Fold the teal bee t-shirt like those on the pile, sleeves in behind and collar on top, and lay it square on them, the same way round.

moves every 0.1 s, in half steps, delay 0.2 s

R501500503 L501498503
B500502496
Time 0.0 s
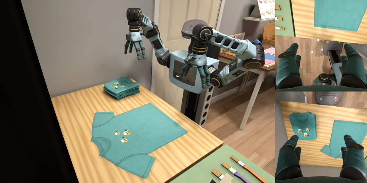C531 R496590509500600500562500421112t519434631i519566631m481566631r481434631e524568573 L567600443500600500439500579112t519566631i519434631m481434631r481566631e637576453

B498506487
B497511474
B495517460
B494522449
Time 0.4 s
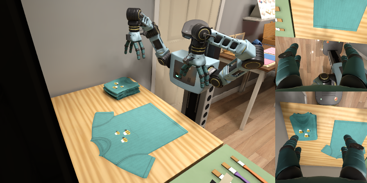C531 R495590511500600500560500420112t519434631i519566631m481566631r481434631e525568573 L565600443500600500441500580112t519566631i519434631m481434631r481566631e636576452

B493526439
B493529432
B493532427
B493533424
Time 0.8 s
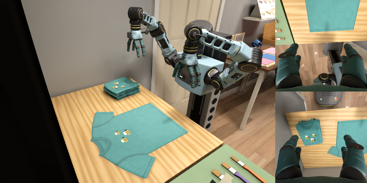C531 R498590523500600500546500411112t519434631i519566631m481566631r481434631e535568579 L556600445500600500454500589112t519566631i519434631m481434631r481566631e628576443

B493532424
B493531427
B493529432
B493527438
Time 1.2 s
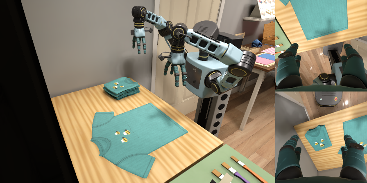C531 R504590538500600500525500403112t519434631i519566631m481566631r481434631e553568585 L543600449500600500476500597112t519566631i519434631m481434631r481566631e612576431

B494523447
B496518459
B497512472
R500500504 B498506485
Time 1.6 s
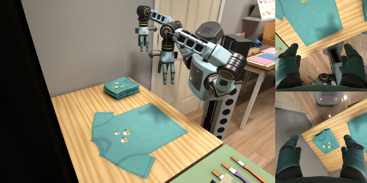C531 R511590550500600500506500400112t519434631i519566631m481566631r481434631e570568586 L533600455500600500494500600112t519566631i519434631m481434631r481566631e595576424

hold
hold
hold
hold
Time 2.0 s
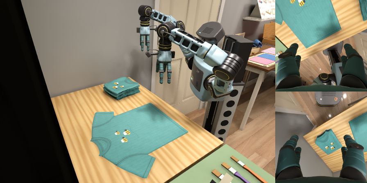C531 R512590552500600500503500400112t519434631i519566631m481566631r481434631e573568586 L531600456500600500497500600112t519566631i519434631m481434631r481566631e593575423

hold
hold
hold
Re499490506 Le499494497
hold
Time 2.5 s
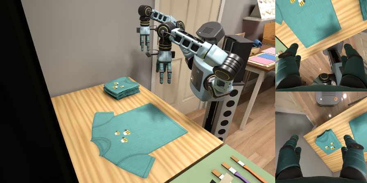C531 R512590552500600500503500400112t519434631i519566631m481566631r481434631e572568586 L531600456500600500497500600112t519566631i519434631m481434631r481566631e593576423

Re503478512 Le499486491
Re503474514 Le499484491
Re504468517 L502500501e500480489
R503502503e504468517 Le500480489
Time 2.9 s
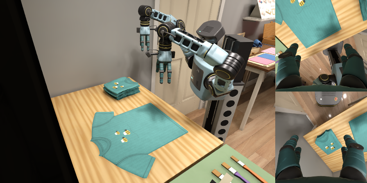C531 R512590552500600500503500400112t519434631i519566631m481566631r481434631e573564588 L531600456500600500497500600112t519566631i519434631m481434631r481566631e594573422

Re504468517 Le501478487
Re502464516 Le501476487
R502500501e502462516 L503500503e499472487
Re500458515 Le500470485
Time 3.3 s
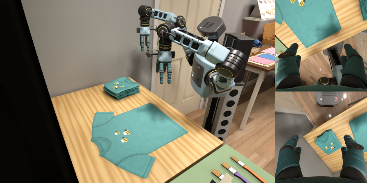C531 R512590552500600500503500400112t519434631i519566631m481566631r481434631e574558591 L531600456500600500497500600112t519566631i519434631m481434631r481566631e594570419

Re500456515 Le500468485
Re499454517 L502500501e500468485
Re497454516 Le497466486
Re498454514 Le497466486
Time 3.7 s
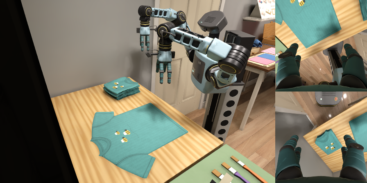C531 R512590552500600500503500400112t519434631i519566631m481566631r481434631e574550594 L531601456500600500497500600112t519566631i519434631m481434631r481566631e594564417

Re496454514 Le497466486
Re495454511 Le497464488
Re495454511 Le497464488
Re494454508 Le496464490
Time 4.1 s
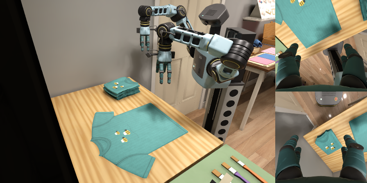C531 R512590552500600500503500400112t519434631i519566631m481566631r481434631e574542597 L531601456500600500497500600112t519566631i519434631m481434631r481566631e594558414

Re492456508 Le496464490
Re492456508 Le496464490
Re491456507 Le495464491
Re491456505 Le495464491
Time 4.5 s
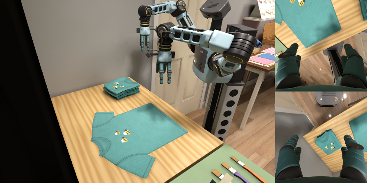C531 R512590552500600500503500400112t519434631i519566631m481566631r481434631e573534598 L531601456500600500497500600112t519566631i519434631m481434631r481566631e594552412

Re490458504 Le494464493
Re490458504 Le494464493
Re488458503 Le493462495
Re488458502 Le492462494
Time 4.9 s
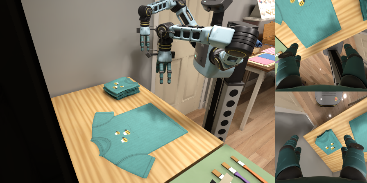C531 R512590552500600500503500400112t519434631i519566631m481566631r481434631e572528599 L531601456500600500497500600112t519566631i519434631m481434631r481566631e593547411

Re488458502 Le492462494
Re487458499 Le491462496
R504498502e487460499 L504498502e491460496
Re487464499 Le492464499
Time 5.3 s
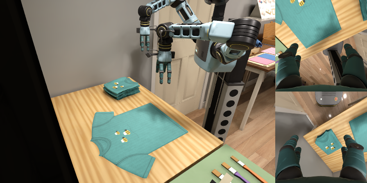C531 R512590552500600500503500400112t519434631i519566631m481566631r481434631e570518600 L531601456501600500497500600112t519566631i519434631m481434631r481566631e592539410

Re487470499 Le492470499
Re490476498 L502496501e492476499
R502496501e490480498 Le494480499
Re492484499 Le494482499
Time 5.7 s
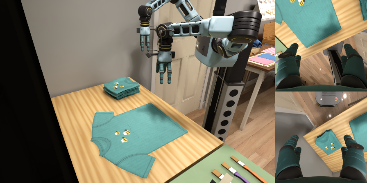C531 R512590552500600500503500400112t519434631i519566631m481566631r481434631e568512600 L531601456500600500497500600112t519566631i519434631m481434631r481566631e591533409

hold
Re494490498 Le496488500
hold
hold
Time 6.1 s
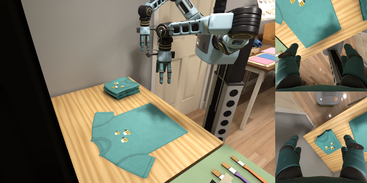C531 R512590552500600500503500400112t519434631i519566631m481566631r481434631e567510599 L531600456500600500497500600112t519566631i519434631m481434631r481566631e590531409

L504498502
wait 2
B501501499
B506507497
B515517494
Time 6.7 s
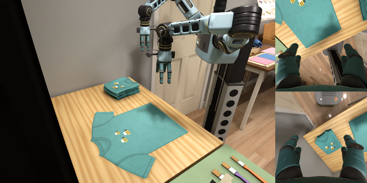C531 R512590552500600500503500400112t519434631i519566631m481566631r481434631e567509599 L531600456500600500497500600112t519566631i519434631m481434631r481566631e590530409

B525527490
B533535486
B539541484
B542545482
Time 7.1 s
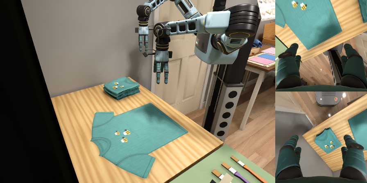C531 R508590549500600500502500400112t519434631i519566631m481566631r481434631e562509594 L526600452500600500499500600112t519566631i519434631m481434631r481566631e582530403

B541544482
B538541484
B533535486
B526528489
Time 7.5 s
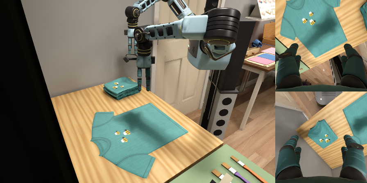C531 R491590534500600500496500400112t519434631i519566631m481566631r481434631e549509578 L503601437501600500504500600112t519566631i519434631m481434631r481566631e559530387

B517519493
B508508497
hold
hold
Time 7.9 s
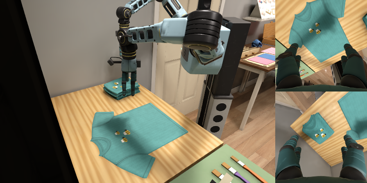C531 R480590526500600500493500400112t519434631i519566631m481566631r481434631e540509568 L489601428501600500507499600112t519566631i519434631m481434631r481566631e543530376

hold
hold
hold
hold
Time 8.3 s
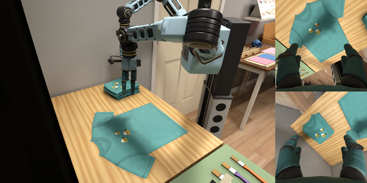C531 R481590527500600500493500400112t519434631i519566631m481566631r481434631e540509568 L490600430500600500507500600112t519566631i519434631m481434631r481566631e543530376

hold
hold
hold
hold
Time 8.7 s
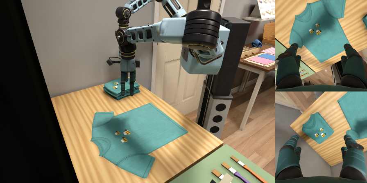C531 R480590526500600500493500400112t519434631i519566631m481566631r481434631e540509568 L489600429500600500507500600112t519566631i519434631m481434631r481566631e543530376

hold
R503500499t500511500i500490500m500490500r500510500 L500502500500504500500t500489500i500511500m500511500r500489500
R505502498t500512500i500488500m500488500r500512500e495508507 L499504502500508500500t500488500i500512500m500512500r500488500e492512499
R509504495500498500500t500511500i500489500m500489500r500511500e491510511 L496510500500514500500t500489500i500511500m500511500r500489500e487522495
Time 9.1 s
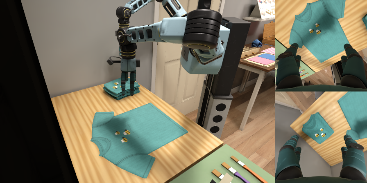C531 R480590526500600500493500400112t519434631i519566631m481566631r481434631e540509568 L489600429500600500507500600112t519566631i519434631m481434631r481566631e543530376

R512506492500496500500t500510499i500490499m500490499r500510499e490512513 L491516501500520500500t500489499i500511499m500511499r500489499e483528495
R514508488500494500500t500511500i500489500m500489500r500511500e492512509 L485522500500528500500t500489500i500511500m500511500r500489500e480530496
R514512487500494500500t500511500i500489500m500489500r500511500e491512507 L483528499499534502500t500489500i500511500m500511500r500489500e479532498
R516514483500494500500t500512500i500489500m500489500r500512500e487516510 L481530498499538502500t500488500i500512500m500512500r500488500e478532500
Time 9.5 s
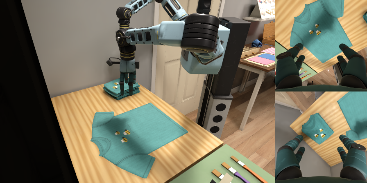C531 R482591525500600500494500400086t519449631i519552631m481552631r481448631e538511570 L488602429501600500517500599086t519550631i519448631m481448631r481552631e540534375

R519516480500494500500t500512500i500489500m500489500r500511500e484518513 L481532498500540500500t500488500i500512500m500511500r500488500e478532500
R523520477500492500500t500511500i500489500m500489500r500511500e484522513 L478532500500540500500t500489500i500511500m500511500r500489500e478530501
R524522473497490501500t500505500i500490500m500490500r500510500 L478532500500540500500t500495500i500505500m500510500r500495500e480530502
R528526471498488499500t500504500i500495500m500495500r500505500 L478532500501540503500t500496500i500505500m500505500r500495500e481530503
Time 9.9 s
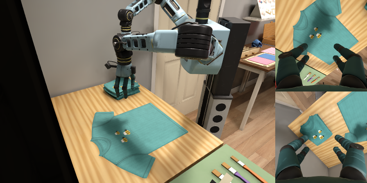C531 R484593522500600501498501400063t519462631i519541631m481541631r481459631e537513571 L485607428501600500536500593062t519538631i519460631m481460631r481540631e537539375

R529528469498488499500t500501500i500499500m500499500r500501500 L480532500501542503500t500499500i500502500m500501500r500498500e481532503
R531532468500488500500t500507499i500492499m500492499r500508499 L480532500502542501500t500493498i500510498m500508498r500490498e481530505
R532534466500488500500t500501500i500499500m500499500r500501500 L479532498500542500500t500499500i500503500m500502500r500497500
R532536466500488500500t500506499i500491498m500491498r500509498 L478532500500540500500t500494499i500509498m500510498r500491498
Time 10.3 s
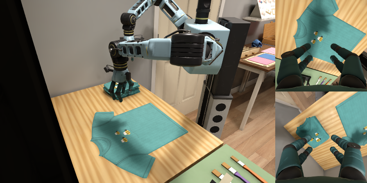C531 R488598517500600500504500400048t519468631i519533631m481533631r481467631e535514571 L480613428500600500558500581049t519532631i519466631m481468631r481534631e534544375

R531536468498488499500t500498500i500501500m500501500r500499500 L478532500499540502500t500502501i500498501m500498501r500501501
R529538467498488499500 L480532500499540502500
R531538468498488499500 L480532500499542502500m500496501
R532540466500488500500 L478532500500542500500t500502500i500498500r500502500
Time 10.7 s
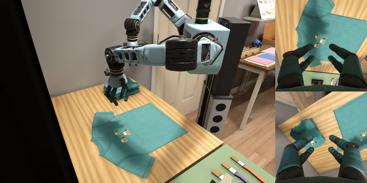C531 R493604511500600501512501401038t519473631i519527630m481527630r481473630e533515567 L476619428501600500577499564038t519527630i519473630m481474630r481527630e531547377

R532540466499488502500 L478532500502542501500
R532542466499486502500 L478532500502540501500
R531542468498488499500 L478532500501540503500
R529544467498488499500 L478532500499540502500
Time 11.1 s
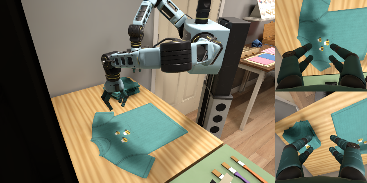C531 R498612504500600501519500402044t519470631i519530631m481530631r481470631e530516561 L472625428501600500591499542045t519530631i519469631m481470631r481530631e527550379

R529546467498488499500 L480532500499542502500
R531548468500488500500 L478532500499542502500e478506521
R531548468500488500500 L478532500499542502500e481508518
R532548466499488502500 L478532500500540500500e481514518
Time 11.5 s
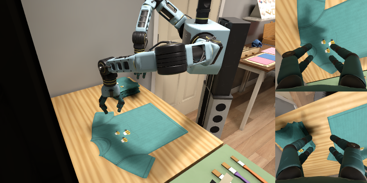C531 R503620498500600500527500404044t519470631i519530631m481530631r481470631e527518555 L468632427501600500598499518045t519531631i519469631m481470631r481530631e524552381

R532550466497486501500 L480532500500540500500e481518518
R531552468498486499500 L480530500500540500500e484516517
R531552468498488499500 L480530500499542502500e481518520
R531554468500488500500 L478532500499542502500e483518519
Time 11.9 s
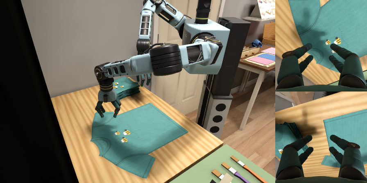C531 R508629492500600500534500406044t519470631i519530631m481530631r481470631e524522546 L464638427501600500600499492045t519531631i519469631m481470631r481530631e521554385

R532554466499488502500 L478532501499542502500e482520521
R531556468499488502500 L478532500500540500500e482522523
R529556467497488501500 L478532500500540500500e482524523
R528554471498488499500e488548462 L478532500499540502500e483522523
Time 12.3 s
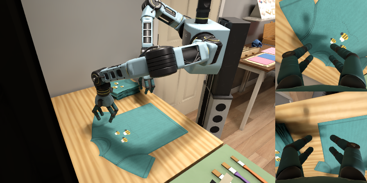C531 R514638485500600501541500409044t519470631i519530631m481530631r481470631e522527536 L459644427500600500594500467045t519531631i519469631m481470631r481530631e518557388

R527550472500490500500e483554473 L480532500499542502500e483522523
R524546473500490500500e481558483 L480530500499542502500
R523542477499492502500e483556488 L478530500500542500500
R519538480497492501500e484552496 L478530500502540501500
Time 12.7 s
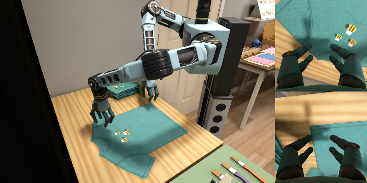C531 R519649479500600501548500412044t519470631i519530631m481530631r481470631e519537528 L455651426500600500581500441045t519531631i519469631m481470631r481530631e514562393

R518532484497494501500e486552496 L480530500502538501500
R514526487500494500500e488542502 L485526500499534502500
R513522490500496500500e491538501 L487520501499528502500
R509516493e493532501 L491514501499520502500
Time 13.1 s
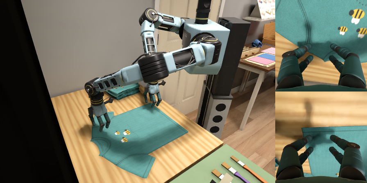C531 R522656475500600500552500415044t519470631i519530631m481530631r481470631e517546527 L451656426501600501564500423045t519531631i519469631m481470631r481530631e512567397

R507510494e494524504 L495508502499512502500
Re496516505 L499504502500506500500
R503502499
hold
